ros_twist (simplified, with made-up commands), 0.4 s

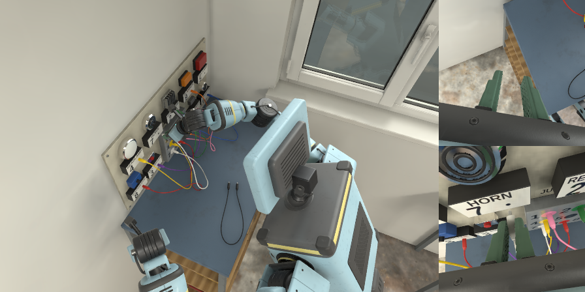R 722 -99 293, 69 1 -72, 1 -100 0, 11. L 527 339 311, 35 -23 -91, -56 -83 0, 28. Base. Camera 177 586 1279, 25 -57 -78, -91 -42 1

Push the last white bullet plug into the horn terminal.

right_twist: {linear: {x: 0.035, y: -0.001, z: -0.003}, angular: {x: 0.00, y: 0.00, z: 0.00}}
right_gripper: {position: 0.000}
left_twist: {linear: {x: 0.000, y: 0.000, z: 0.000}, angular: {x: 0.00, y: 0.00, z: 0.00}}
left_gripper: {position: 0.028}
cmd_vel: {linear: {x: 0.000, y: 0.000}, angular: {z: 0.000}}
